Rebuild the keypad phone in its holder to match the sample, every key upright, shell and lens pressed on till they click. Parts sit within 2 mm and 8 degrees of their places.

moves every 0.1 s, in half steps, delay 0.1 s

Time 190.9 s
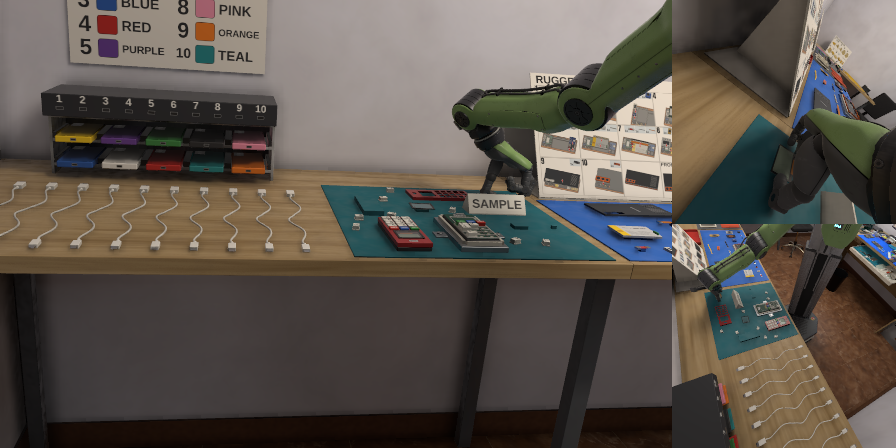C518 R600591585501600494599500512029t516516607i516577607m506544574r490540566e610526523

Rt500504500i500495500
R498502500i500495500
Rt500501500i500498500m500500499
Rt500503499i501496499m500500497r500500497
R498500500500500500500
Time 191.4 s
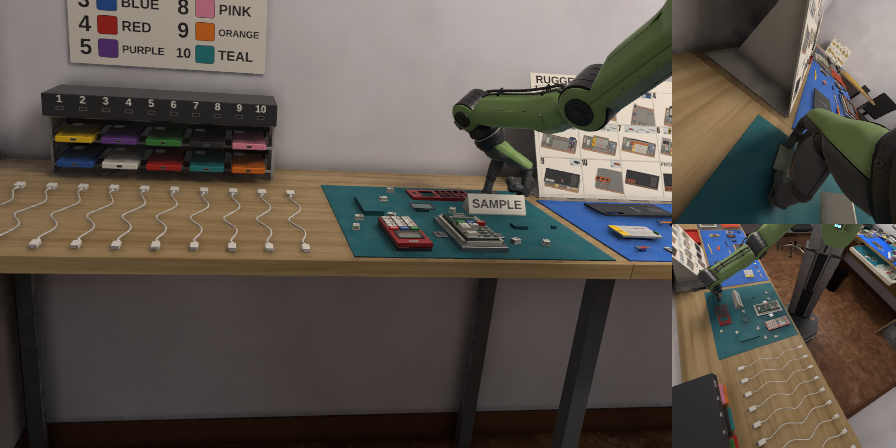C518 R600591585501600494599499512024t516519607i516574608m506544574r490540566e611526523

R498488500t500504499m500500497r500500497e500486498
R500470500m500500497r500500497e500470500
R500454498m500500497e502460500
R500444498m500500497r500500497e504456501
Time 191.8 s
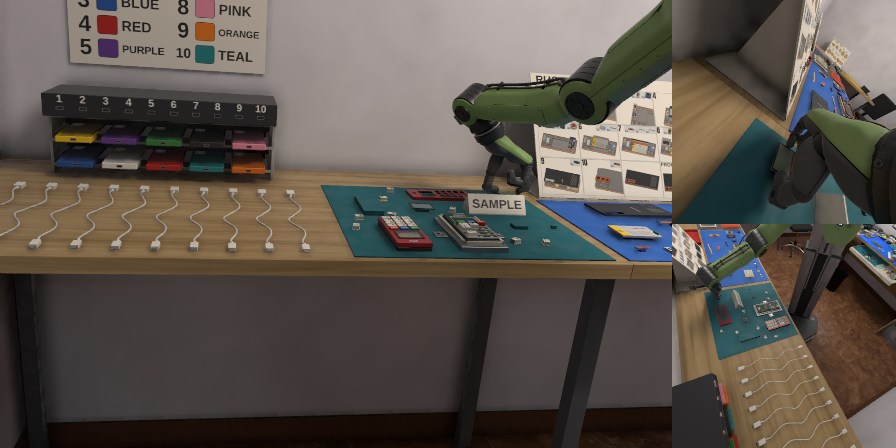C518 R600587585501600494599499512024t516520607i517574608m506544570r490540562e611523523

R500448498e502456500
R500454500m500500497r500501498e500456500
R502458500e500456500
R502456500e500456500
